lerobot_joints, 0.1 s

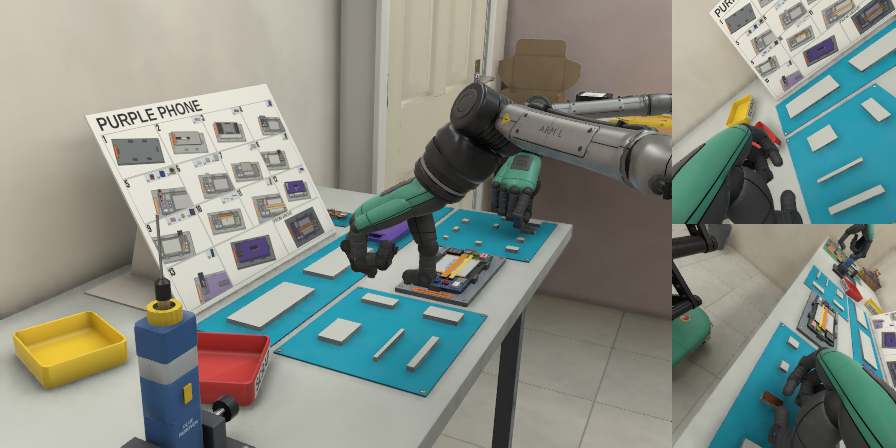R joints 74 61 -75 83 116 -72 -77, 499 -267 862, 0 1 -100, -1 100 1, 5, tips 18 32 106, 18 61 108, 6 43 74, -10 40 66, -21 39 60. L joints 98 78 -92 119 61 -65 53, 507 301 960, 0 0 -100, -100 -9 0, 17, tips 17 -24 107, 17 -69 108, 7 -43 74, -10 -41 66, -21 -39 60. Torso joints 243. Base. Camera 216 945 1263, 46 -83 -31, -87 -49 1
{"right_j1.pos": 73.7, "right_j2.pos": 60.9, "right_j3.pos": -74.8, "right_j4.pos": 82.9, "right_j5.pos": 116.2, "right_j6.pos": -72.2, "right_j7.pos": -77.5, "right_grip.pos": 5, "right_thumb_x.pos": 17.8, "right_thumb_y.pos": 32.4, "right_thumb_z.pos": 106.3, "right_index_x.pos": 17.9, "right_index_y.pos": 61.5, "right_index_z.pos": 107.8, "right_middle_x.pos": 6.3, "right_middle_y.pos": 43.0, "right_middle_z.pos": 73.7, "right_ring_x.pos": -9.6, "right_ring_y.pos": 40.0, "right_ring_z.pos": 66.1, "right_little_x.pos": -21.0, "right_little_y.pos": 38.9, "right_little_z.pos": 59.6, "left_j1.pos": 97.7, "left_j2.pos": 78.0, "left_j3.pos": -91.6, "left_j4.pos": 119.2, "left_j5.pos": 60.8, "left_j6.pos": -64.6, "left_j7.pos": 53.2, "left_grip.pos": 18, "left_thumb_x.pos": 16.7, "left_thumb_y.pos": -24.2, "left_thumb_z.pos": 106.6, "left_index_x.pos": 17.3, "left_index_y.pos": -69.2, "left_index_z.pos": 107.8, "left_middle_x.pos": 6.6, "left_middle_y.pos": -43.2, "left_middle_z.pos": 74.3, "left_ring_x.pos": -10.0, "left_ring_y.pos": -40.6, "left_ring_z.pos": 65.8, "left_little_x.pos": -21.3, "left_little_y.pos": -39.2, "left_little_z.pos": 59.6, "t1.pos": 243.0, "forward.pos": 0.0, "left.pos": 0.0, "turn_left.pos": 0.0}

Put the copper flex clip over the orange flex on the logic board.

{"right_j1.pos": 73.3, "right_j2.pos": 60.7, "right_j3.pos": -74.9, "right_j4.pos": 82.6, "right_j5.pos": 116.1, "right_j6.pos": -72.0, "right_j7.pos": -77.8, "right_grip.pos": 5, "right_thumb_x.pos": 18.1, "right_thumb_y.pos": 32.6, "right_thumb_z.pos": 106.7, "right_index_x.pos": 18.3, "right_index_y.pos": 60.8, "right_index_z.pos": 107.8, "right_middle_x.pos": 6.3, "right_middle_y.pos": 43.2, "right_middle_z.pos": 74.0, "right_ring_x.pos": -9.7, "right_ring_y.pos": 40.0, "right_ring_z.pos": 66.0, "right_little_x.pos": -20.7, "right_little_y.pos": 38.8, "right_little_z.pos": 59.7, "left_j1.pos": 97.7, "left_j2.pos": 78.0, "left_j3.pos": -91.6, "left_j4.pos": 119.2, "left_j5.pos": 60.8, "left_j6.pos": -64.5, "left_j7.pos": 53.2, "left_grip.pos": 18, "left_thumb_x.pos": 16.6, "left_thumb_y.pos": -24.0, "left_thumb_z.pos": 106.6, "left_index_x.pos": 17.3, "left_index_y.pos": -69.3, "left_index_z.pos": 107.8, "left_middle_x.pos": 6.6, "left_middle_y.pos": -43.1, "left_middle_z.pos": 74.3, "left_ring_x.pos": -10.2, "left_ring_y.pos": -40.7, "left_ring_z.pos": 65.0, "left_little_x.pos": -20.6, "left_little_y.pos": -39.2, "left_little_z.pos": 59.1, "t1.pos": 243.0, "forward.pos": 0.0, "left.pos": -0.1, "turn_left.pos": 0.0}
